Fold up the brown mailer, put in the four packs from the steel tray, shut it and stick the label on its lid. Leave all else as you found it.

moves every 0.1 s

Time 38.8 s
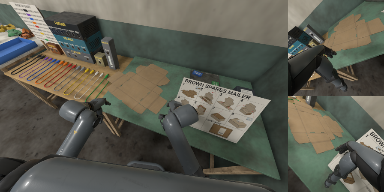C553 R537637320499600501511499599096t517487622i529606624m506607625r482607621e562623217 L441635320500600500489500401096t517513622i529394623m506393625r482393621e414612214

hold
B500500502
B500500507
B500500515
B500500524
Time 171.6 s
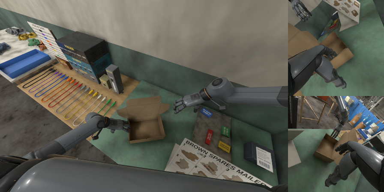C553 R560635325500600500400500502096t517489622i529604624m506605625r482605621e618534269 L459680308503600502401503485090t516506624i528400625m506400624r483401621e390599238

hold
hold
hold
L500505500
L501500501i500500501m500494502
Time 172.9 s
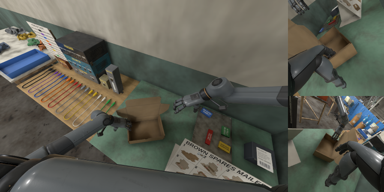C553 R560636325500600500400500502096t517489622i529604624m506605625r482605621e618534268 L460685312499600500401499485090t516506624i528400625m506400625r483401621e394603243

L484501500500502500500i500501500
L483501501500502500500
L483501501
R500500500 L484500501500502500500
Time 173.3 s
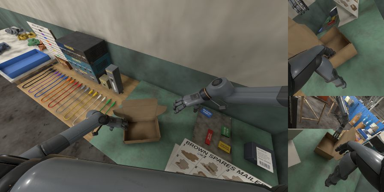C553 R560636325500600500400500502096t517489622i529604624m506605625r482605621e618534268 L453686313499600500401499487090t516506624i528400625m506400625r483400621e391600243

L486500501i500501500
L489498501t500497500i500501500m500503500r500503500
L499485496500499500500t500497501i500501500m500501500r500505500
L508470492500496500500t501489502i500506501m500503500r500505500
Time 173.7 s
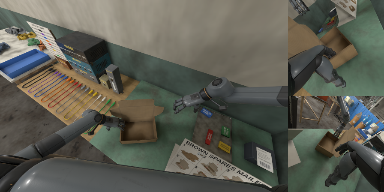C553 R560636325500600500400500502096t517489622i529604624m506605625r482605621e618534268 L449683312499600500401499488087t516504624i528401625m506401625r483403621e389597242

R501500499 L506461491497489500500t501481502i499511502m500505500r500504500e490487482
L500461492493482499500t501471500i499516502m500508500r500502500
L495469496491477498500t500506498i500500499m500503500r500504500
L492478500490475498500t499510498i500500498m500506500r501509500
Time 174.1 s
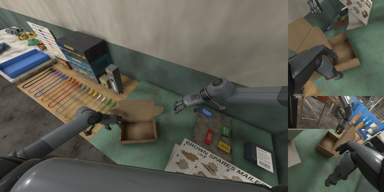C553 R560636325500600500400500502096t517489622i529604624m506605625r482605621e618534268 L450667309501600492406499465056t517483626i527414627m506408625r483407621e384591234

L490484503489474498500t499507498i500502498m500510500r501512500
L490486503488474498500t500496499i499508499m500512500r501512500
L490486502488475498500t500492499i499511500m500512500r501511500
L490486501489475498500t500490500i499511500m500505500r500505500
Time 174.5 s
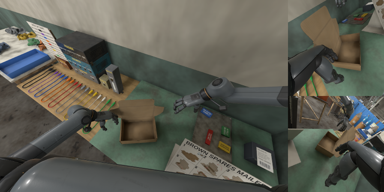C553 R560636325500600500400500502096t517489622i529604624m506605625r482605621e618534268 L446660310510597477427492432054t517489624i527419625m506420625r485422621e385590228

L490486502489475498500t500491500i500505500m500505500r500504500
R499500500 L489487502489475498500t500497500i500504500m500504500
L489487502489475498500t500497500e506504487
L489486502489474498500t501491498i499507499m500503499
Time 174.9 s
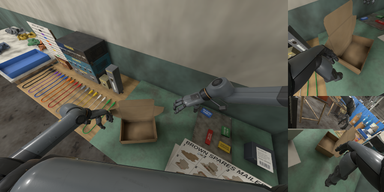C553 R560636325500600500400500502096t517489622i529604624m506605625r482605621e618534268 L442654310524592468457481412040t517482624i526426625m506425625r485425621e387591223

L489484504489475498500t500499500i500501500m500501500
L490481509489476498500t500501500i500499500
R501500500 L491478519491481498500m500499500
L492475529494487499500
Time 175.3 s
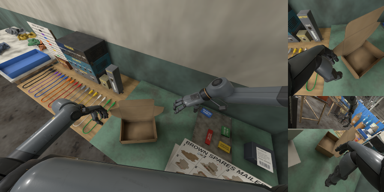C553 R560636325500600500400500502096t517489622i529604624m506605625r482605621e618534269 L437645315539585466488467406037t517480623i526427625m506426625r485426621e388593223

L495478529497493500500i500499500
L497484523
L499492512
L500497503
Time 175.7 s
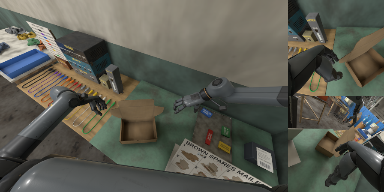C553 R560636325500600500400500502096t517489622i529604624m506605625r482605621e618534268 L436638324541584465494465407038t517480623i526426625m506426624r485426621e386593232

hold
hold
R499500500
hold
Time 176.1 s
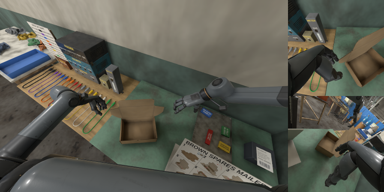C553 R560636325500600500400500502096t517489622i529604624m506605625r482605621e618534268 L436638324541585466494465407038t517480623i526426625m506426624r485426621e386593232

hold
L500500499
hold
R501500500
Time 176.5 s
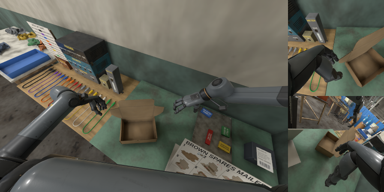C553 R560636325500600500400500502096t517489622i529604624m506605625r482605621e618534268 L436638324541585466494465407038t517480623i526426625m506426624r485426621e386593232

hold
R500500500
hold
hold
L500500500
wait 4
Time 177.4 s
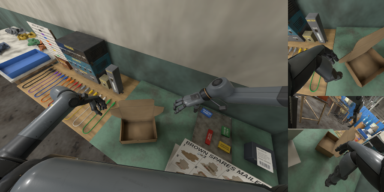C553 R560636325500600500400500502096t517489622i529604624m506605625r482605621e618534268 L436638324541585466494465407038t517480623i526426625m506426624r485426621e386593232

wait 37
R499501502500501501500
R496501505501503502500
R494502509503504502500
R492503514504505503500
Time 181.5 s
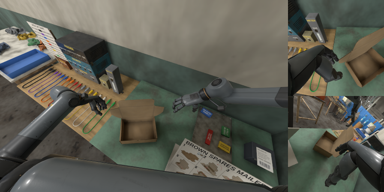C553 R558636327498600502400498505096t517489622i529604624m506605625r482605621e618536269 L436638324541585466494465407038t517480623i526426625m506426624r485426621e386593232

R492504518504507505500e503516499
R491504521505509506500e503520499
R492504523505511506500e504521497
R494504526506514507500
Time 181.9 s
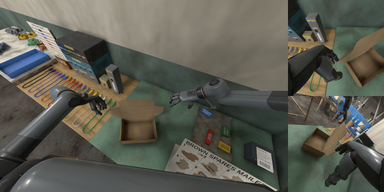C553 R554638336491599509402489518096t517489622i529604624m506605625r482605621e619543269 L436638324541585466494465407038t517480623i526426625m506426624r485426621e386593232

R497506528506516508500
R502506530506518507500e503528494
R509507531505521507500e504531489
R517509530505523507500
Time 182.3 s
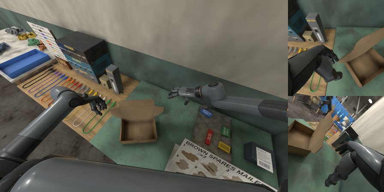C553 R555641350483597519413476542096t517489622i529604624m506605625r482605621e620555266 L436639324541585466494465407038t517480623i526426625m506426624r485426621e386593232

R526511528504525507500
R536513524502527506500
R545517518500529505500
R553521511499530504500
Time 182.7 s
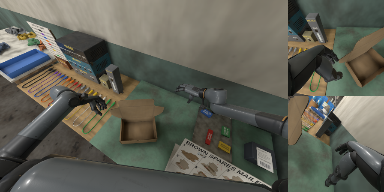C553 R569646361484595528438468572096t517489622i529604624m506605624r482605621e621567259 L436638324541585466494465407038t517480623i526426625m506426624r485426621e386593232

R561524502497530503500
R568527493495531502500
R571529484494531502500
R572530474493529501500e498521466
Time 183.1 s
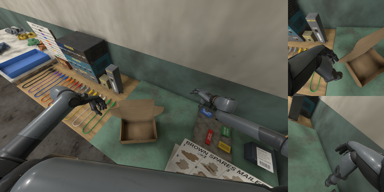C553 R598657359492596526478473594096t517489622i529604624m506605624r482605621e622578246 L436638324541585466494465407038t517480623i526426625m506426624r485426621e386593232

R572530465492528501500e497518466
R568529458491526501500e497515467
R563526455490524500500e497512470
R556523453490522500500e497509473
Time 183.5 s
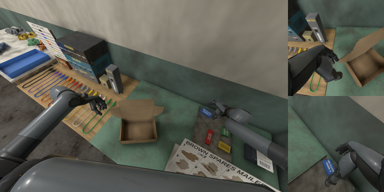C553 R628670342498599515517486598096t517489622i529604624m506605625r482605621e621584233 L436638324541585466494465407038t517480623i526426625m506426624r485426621e386593232

R549519454492520500500e496506475
R542516457493517500500e496504478
R533512462493513500500e497503482
R525509469494510500500
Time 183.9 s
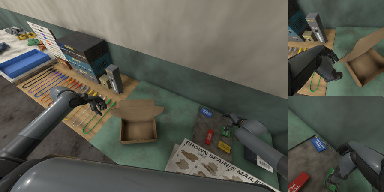C553 R647677323499600504541497591096t517489622i529604624m506605625r482605621e620586223 L436638324541585466494465407038t517480623i526426625m506426624r485426621e386593232

R517505478496507499500
R510502488498504499500
hold
hold
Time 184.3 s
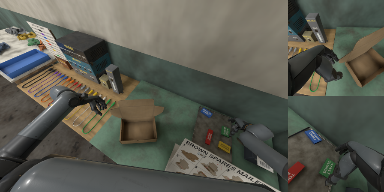C553 R652679317500600500548500588096t517489622i529604624m506605625r482605621e620585221 L436638324541585466494465407038t517480623i526426625m506426624r485426621e386593232

hold
hold
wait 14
R499500501
hold
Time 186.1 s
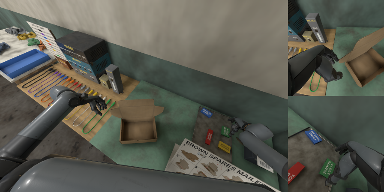C553 R651679317500600500547500588096t517489622i529604624m506605624r482605621e620585221 L436638324541585466494465407038t517480623i526426625m506426624r485426621e386593232

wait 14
R500500499
hold
hold
hold
hold
R500499501
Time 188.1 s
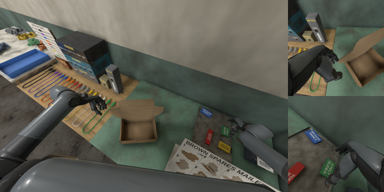C553 R651679317500600500547500588096t517489622i529604624m506605625r482605621e620585220 L436638324541585466494465407038t517480623i526426625m506426624r485426621e386593232

hold
R500506500t500501500i500499500m500499500r500499500
R501520501
R501532502
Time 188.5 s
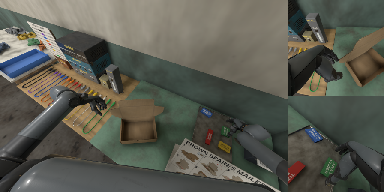C553 R652684318500600500547500588096t517490622i529603624m506604624r482604621e618588222 L436638324541585466494465406038t517480623i526426625m506426624r485426621e386593232

R500535502
R500533501500501500500
R500526500
R500517500
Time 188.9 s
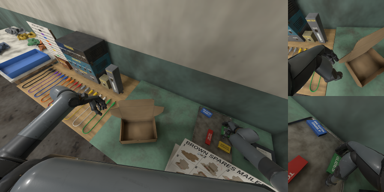C553 R652697318500600500548500588096t517490622i529603624m506604624r482604621e612597229 L436638324541585466494465407038t517480623i526426625m506426624r485426621e386593232

R500508500
Rt500509502i499493501m500496501r500495500
Rt500510502i499492501m500494501r501494500
Rt500508501r501494500
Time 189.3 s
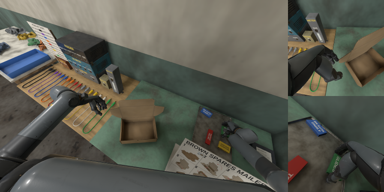C553 R652697319501600501548498588086t517497624i528596625m506602624r483599621e611599230 L436638324541585466494465406038t517480623i526426625m506426624r485426621e387593232

Rt500504500i500495500m500494501r501494500
Rt500504500i500495500m500494501r501494500
Rt500505500r501494500
R499505497t500506500i500495500r501494500
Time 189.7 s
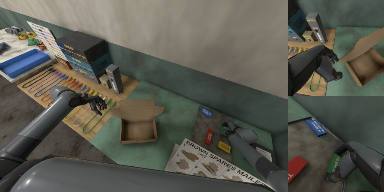C553 R653697319501600501548499588080t516500623i528592625m506601624r483592621e611599230 L436638324541585466494465406038t517480623i526426625m506426624r485426621e387593232

Rt500506500i500495500m500494500r501494500
Rt500506500i499495500r501494500
Rt500501500i499494500m500494500r500500501
Rm500494500r500501500
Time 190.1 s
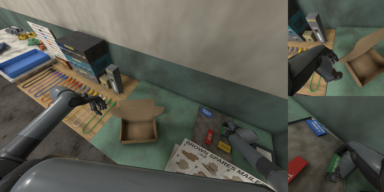C553 R652697319501600501548499588076t516501623i528590624m506596624r484589621e611599230 L436638324541585466494465406038t517480623i526426625m506426624r485426621e387593232

Ri500498501m500494501
Rm500494501
R499505496m500494501
Ri500501500
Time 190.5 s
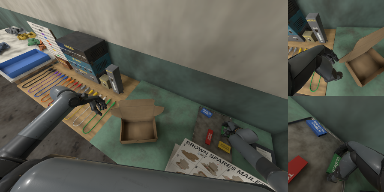C553 R652697319501600502548498588074t516500623i528590625m506592624r484590621e611599229 L436638324541585466494465406038t517480623i526426625m506426624r485426621e387593232

Rm500495500
Ri500502499m500495500
Ri500501500
Rm500495501
hold
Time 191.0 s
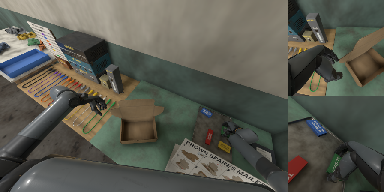C553 R652697319501600501548498588074t516501623i528591625m506591624r484590621e611599229 L436638324541585466494465406038t517480623i526426625m506426624r485426621e387593232

hold
Ri500501500m500499501
Rt501509501i500497500m500498500r500499500
Rt501516501i500493500m500496500r500498500
Rt501522500i499490500m500493500r500497500
Rr500496500
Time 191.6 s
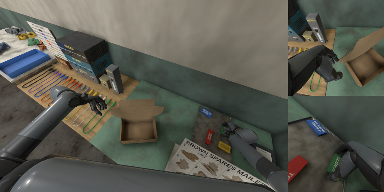C553 R652697319501600501548499588070t517503624i528590625m506590624r484590621e612599230 L436638324541585466494465406038t517480623i526426625m506426624r485426621e387593232

R500502499i499490500m500493500
R500494499m500492500
R500483499
R500473499
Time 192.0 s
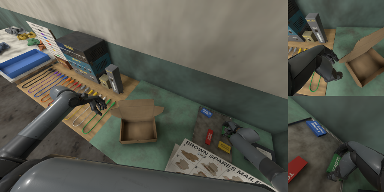C553 R652694318500600500548500588069t517504624i527590625m506589624r484589621e613596227 L436638324541585466494465407038t517480623i526426625m506426624r485426621e386593232

R499475499
R499486500
hold
hold
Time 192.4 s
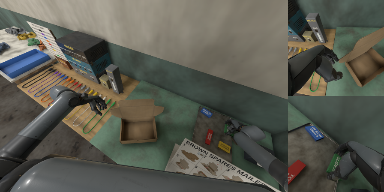C553 R652687318500600500548500588069t517504624i527590625m506589624r484589621e616592224 L436638324541585466494465406038t517480623i526426625m506426624r485426621e386593232

hold
hold
R500499499
hold
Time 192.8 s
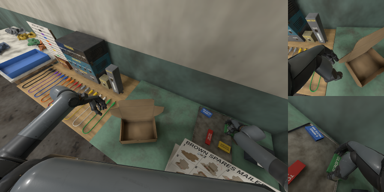C553 R652687318500600500548500588069t517504624i527590625m506589624r484589621e616592224 L436638324541585466494465407038t517480623i526426625m506426624r485426621e386593232

hold
hold
R496482499
R488465499
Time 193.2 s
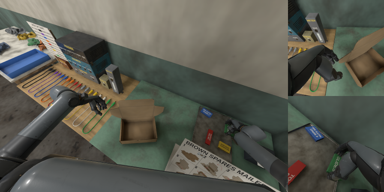C553 R651684318500600500548500588069t517504624i527590625m506589624r484589621e617590222 L436638324541585466494465407038t517480623i526426625m506426624r485426621e386593232

R468465498
R447473497
R437478499500499500500
R435481500e493504485
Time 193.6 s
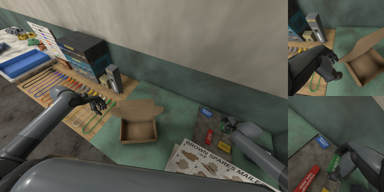C553 R632671317500600500548500588069t517504624i527590625m506589624r484589621e617587213 L436638324541585466494465407038t517480623i526426625m506426624r485426621e386593232

R435483499e493506490
R435483498e492510493
R435483497e490514496
R435482498e489516501
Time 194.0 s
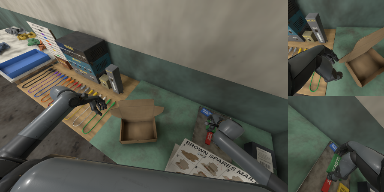C553 R603664316500600500548500588069t517504624i527590625m506589624r484589621e613592209 L436638324541585466494465407038t517480623i526426625m506426624r485426621e386593232

R435482499e488518506
R436482499e486521510
R436482499500499501500e483524513
R436483499e480526517
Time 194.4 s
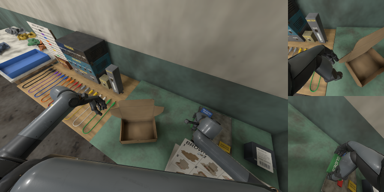C553 R575656315500600500547500588069t517504624i527590625m506589624r484589621e607601213 L436638324541585466494465407038t517480623i526426625m506426624r485426621e386593232

R435487499500497500500e477527522
R434491499500495500500e474526525
R434499499499493500500e472523525
R434506500499491501500e471520525
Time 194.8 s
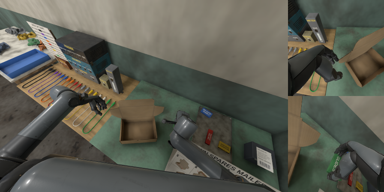C553 R546652314501600500542500591069t517504624i527590625m506589624r484589621e595612223 L436638324541585466494465407038t517480623i526426625m506426624r485426621e386593232

R434512500500488501500e472517524 L500500500
R436516500500486501500e473515523
R436517500500486501500e471512523
R436517500500486501500e470510523
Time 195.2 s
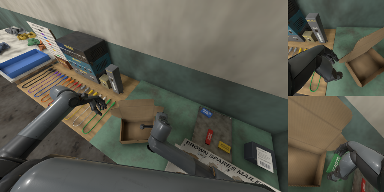C553 R517658314500600500523500597069t517504624i527590625m506589624r484589621e582619233 L436638324541585466494465407038t517480623i526426625m506426624r485426621e386593232

R436518501500486501500e468508523
R436519501500486501500e466506523
R438521500500486501500e466504522
R443526500500487501500e467502519
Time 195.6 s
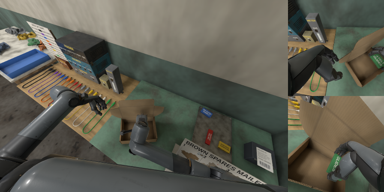C553 R489666313501600500502500600069t517504624i527590625m506589624r484589621e567622243 L436638324541585466494465407038t517480623i526426625m506426624r485426621e386593232

R459541500500491501500e474500513
R477554500500495501500e481499507
R492555500e487500503 L501500500
R499547500
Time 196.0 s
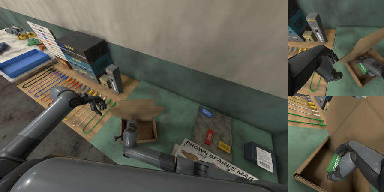C553 R477687313501600500493500600069t517504624i527590625m506589624r484589621e557622248 L436638324541585466494465407038t517480623i526426625m506426624r485426621e386593232

R502535500
R502523500t500515500i500493501m500495500
R502511500t500505500i500498500m500498500r500499500
Rt500499500i500501500m500501500r500501500
